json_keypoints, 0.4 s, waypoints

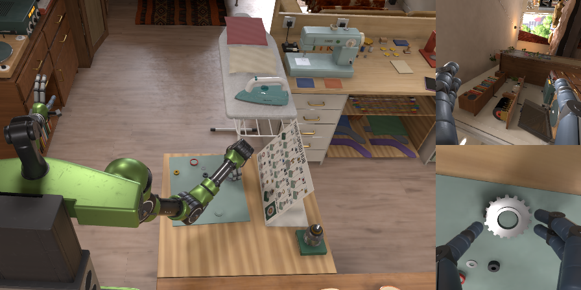R 588 -570 793, 0 0 -100, -93 -37 0, 70, tips 0 -44 146, 12 43 147, -12 43 147. L 643 220 1176, 95 0 32, 32 0 -95, 126, tips 0 75 145, 12 -74 147, -12 -74 147. Base. Camera -622 -440 2203, 70 -3 -71, 3 -100 7
{"right": {"points": [588.1, -570.2, 913.4, 629.8, -553.7, 793.3, 546.3, -587.3, 793.4], "thumb": [0.0, -44.2, 145.9], "index": [11.5, 43.0, 146.7], "middle": [-11.5, 43.0, 146.7]}, "left": {"points": [528.9, 220.1, 1137.4, 666.0, 220.0, 1106.6, 619.2, 219.9, 1245.0], "thumb": [0.0, 75.2, 145.4], "index": [11.5, -74.1, 146.5], "middle": [-11.5, -74.1, 146.5]}, "base": [0.0, 0.0, 0.000]}

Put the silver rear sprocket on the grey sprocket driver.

{"right": {"points": [588.9, -571.0, 901.5, 630.5, -554.3, 781.3, 546.3, -587.7, 781.7], "thumb": [0.0, -44.4, 145.9], "index": [11.5, 43.3, 146.7], "middle": [-11.5, 43.3, 146.7]}, "left": {"points": [528.7, 220.1, 1137.1, 665.8, 219.9, 1106.3, 619.0, 220.1, 1244.7]}, "base": [-0.1, -0.2, 0.000]}
